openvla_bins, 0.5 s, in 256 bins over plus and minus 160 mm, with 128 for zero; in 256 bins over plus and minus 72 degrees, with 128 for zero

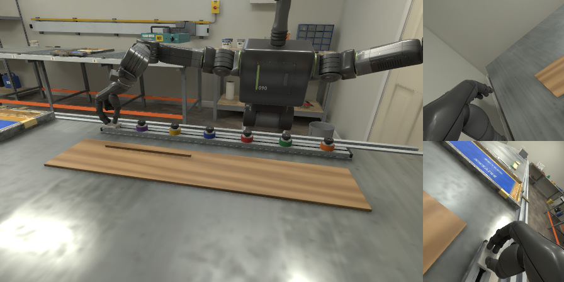R -350 -73 844, -2 91 41, -99 -8 13, 12, tips 15 34 124, 24 61 125, 6 61 125, -10 40 65, -21 39 58. L 561 -231 532, -2 91 42, 20 -41 89, 96, tips 15 12 123, 21 -106 124, 4 -106 125, -13 -107 122, -28 -104 102. Base. Camera 337, 2 -91 -42

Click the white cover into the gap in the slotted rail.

132 71 117 129 128 128 183 128 111 128 127 145 128 128 146 128 128 128 128 128 128 128 128 128 128 128 128 128 255 128 128 128 128 128 128 128 128 128 128 128 128 128 128 128 128 128 128
